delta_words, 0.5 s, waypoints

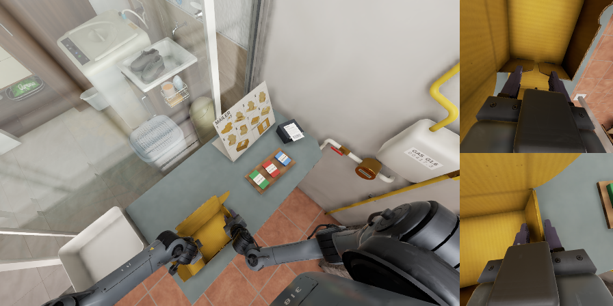R -2 971 130, -26 75 61, 76 -24 61, 34. L -157 930 -23, 0 100 0, 63 0 -78, 57. Base. Camera 1894, 0 89 45, 100 0 0

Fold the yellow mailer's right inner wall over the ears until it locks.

R right 6 down 4 away 6 tipright 1 close 9 L right 2 down 4 near 1 tipaway 0 open 1 B501499500
